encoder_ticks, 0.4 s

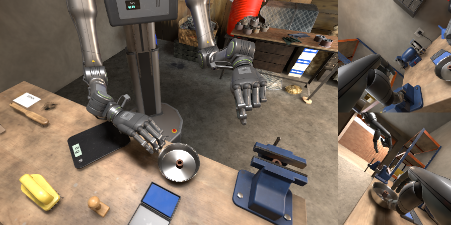R joints 21 7 89 56 -48 -47, 740 -115 966, 47 41 -78, 59 51 63, 30, tips 18 32 148, 25 79 149, 5 80 149, -15 81 145, -33 83 130. L joints 32 7 96 24 -54 -26, 811 146 1085, 61 -10 -79, -66 50 -57, 38, tips 18 -17 148, 18 -95 149, 7 -52 88, -11 -48 79, -25 -47 70. Torso joints 855. Camera 1081 -176 1463, -67 21 -71, 31 95 -1
2290,2128,3060,2690,1507,1517,30,18,32,148,25,79,149,5,80,149,-15,81,145,-33,83,130,2414,2124,3143,2320,1428,1753,38,18,-17,148,18,-95,149,7,-52,88,-11,-48,79,-25,-47,70,855

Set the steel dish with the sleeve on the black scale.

2294,2112,2987,2730,1545,1437,30,18,31,148,25,79,149,5,80,149,-15,81,145,-33,83,130,2414,2124,3143,2320,1428,1753,38,18,-17,148,18,-94,149,7,-52,88,-11,-48,79,-25,-47,70,855
